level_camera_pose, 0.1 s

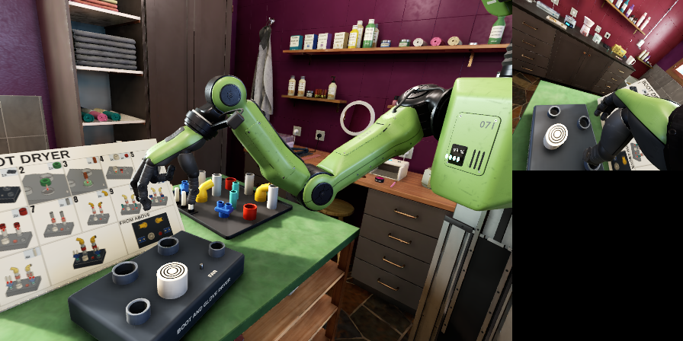R -147 217 479, 0 100 0, -94 0 -35, 64, tips 15 7 124, 24 86 126, 6 86 125, -10 40 66. Base. Camera 431, 2 30 96, 100 -7 0
R463554370500600500406500465064t500500500i500500500m500500500r500500500 B500500500

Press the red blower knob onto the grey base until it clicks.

R459551383500600501402500479063r500500499
